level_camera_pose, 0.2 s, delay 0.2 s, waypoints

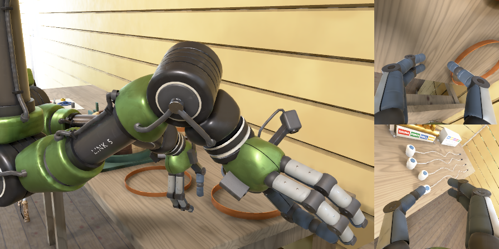R 168 230 387, 76 51 -40, 1 -63 -77, 43, tips 0 -31 145, 12 30 147, -12 30 147. L 15 422 844, 25 96 9, 55 -22 80, 43, tips 0 30 145, 12 -30 147, -12 -30 146. Base. Camera 481, 0 27 96, 100 0 0
R542558347576551460501437423043t500500500i500500500m500500500 L504606461525596509555478580043t500500500i500500500m500500500 B500500500

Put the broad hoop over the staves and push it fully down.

R541557363586548484541415466043 L509605469548587493491513599044t500501499
